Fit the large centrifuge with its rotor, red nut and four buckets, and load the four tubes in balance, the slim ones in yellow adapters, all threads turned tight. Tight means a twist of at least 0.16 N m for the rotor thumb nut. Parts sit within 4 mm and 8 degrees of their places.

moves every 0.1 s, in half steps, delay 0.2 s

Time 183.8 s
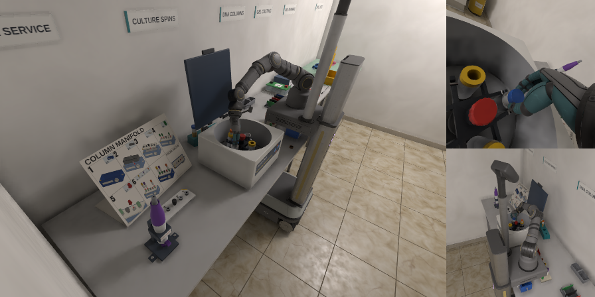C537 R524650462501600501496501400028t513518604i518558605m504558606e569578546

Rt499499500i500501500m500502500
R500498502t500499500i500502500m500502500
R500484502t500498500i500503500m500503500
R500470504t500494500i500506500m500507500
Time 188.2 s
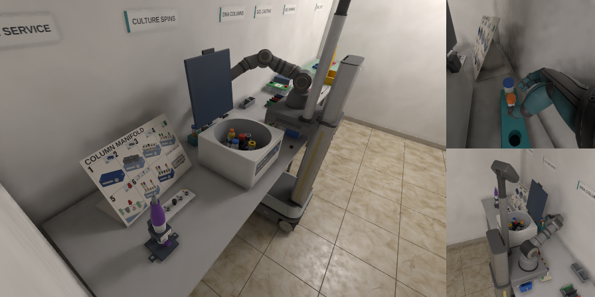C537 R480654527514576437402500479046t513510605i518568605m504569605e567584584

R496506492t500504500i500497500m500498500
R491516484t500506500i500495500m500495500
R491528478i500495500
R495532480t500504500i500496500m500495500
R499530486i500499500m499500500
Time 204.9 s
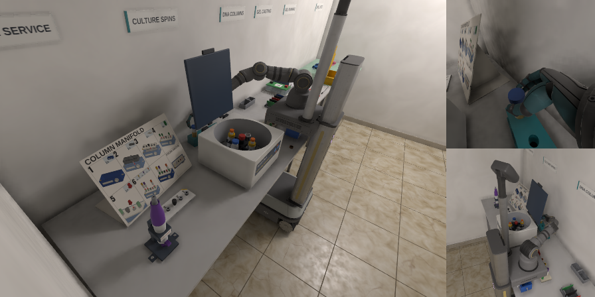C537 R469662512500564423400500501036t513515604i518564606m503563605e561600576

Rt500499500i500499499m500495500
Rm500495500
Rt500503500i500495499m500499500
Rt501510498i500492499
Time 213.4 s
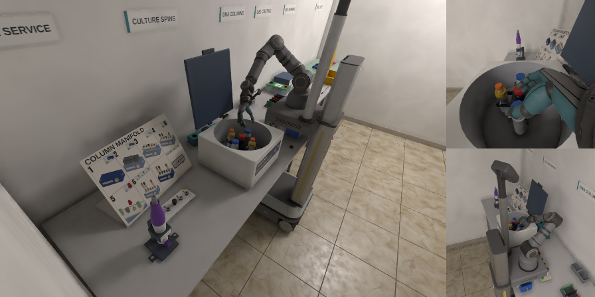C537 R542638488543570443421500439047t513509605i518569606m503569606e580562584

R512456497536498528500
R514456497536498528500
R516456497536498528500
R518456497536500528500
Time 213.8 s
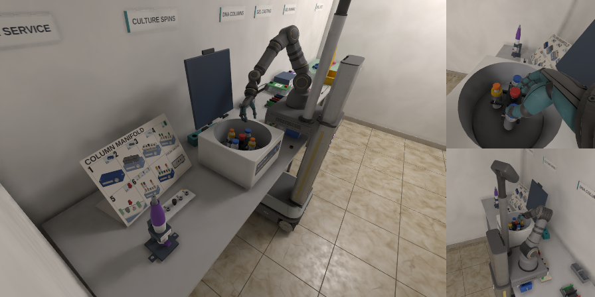C537 R543631488530587461421500439046t513510605i518569606m504569606e594548570

R520458497536500528500
R522462497536500526500
R522464499534500526500
R522466501527500521500
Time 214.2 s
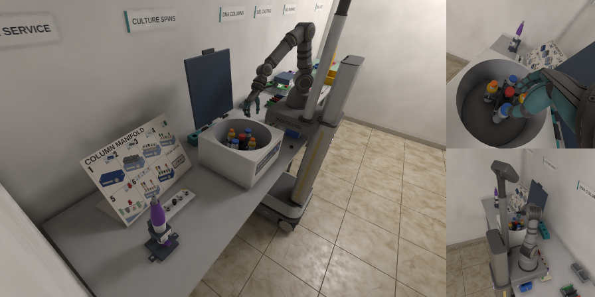C537 R545624488515597481421500438046t513510605i518569606m504569606e610542560

R522470501519500515500
R516480501511500509500
hold
R502498504
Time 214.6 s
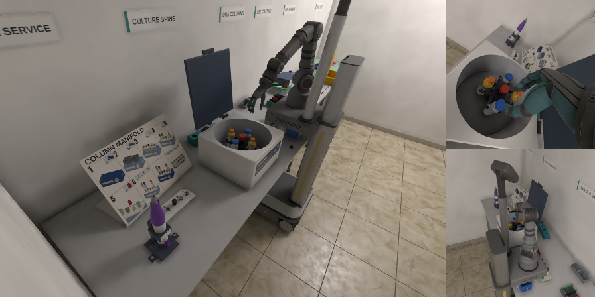C537 R549619488502600498421500438046t513510605i518569606m504569606e618541559

hold
hold
hold
hold
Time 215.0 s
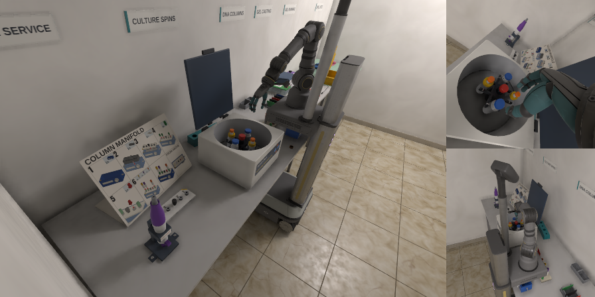C537 R550617488500600500421500438046t513510605i518569606m504569606e619541559

R500500502
hold
hold
hold
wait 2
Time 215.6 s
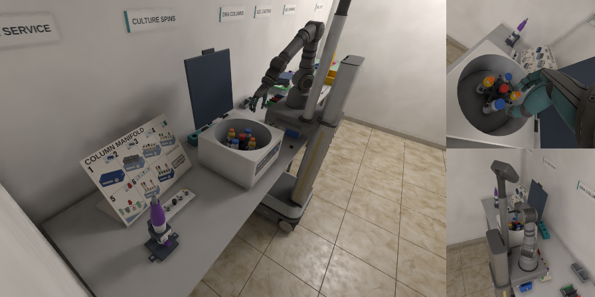C537 R550618487500600500421500438046t513510605i518569606m504569606e619541559

hold
hold
hold
hold
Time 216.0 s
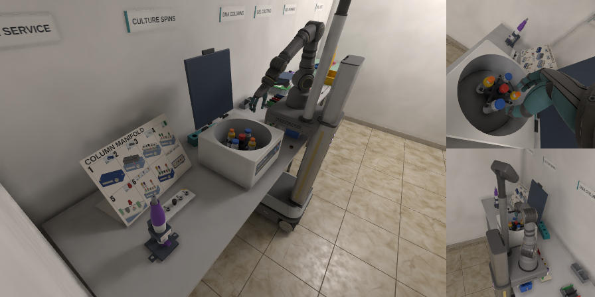C537 R550618487500600500421500438046t513510605i518569606m504569606e619541559

hold
hold
hold
hold
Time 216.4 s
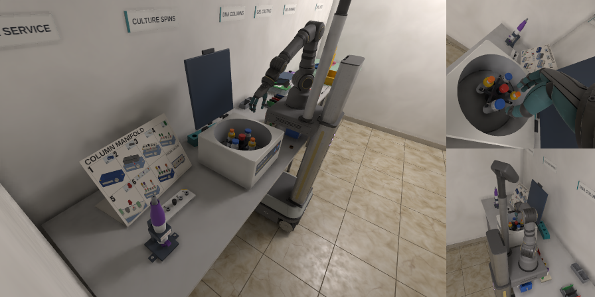C537 R550618487500600500421500438046t513510605i518569606m504569606e619541559

done
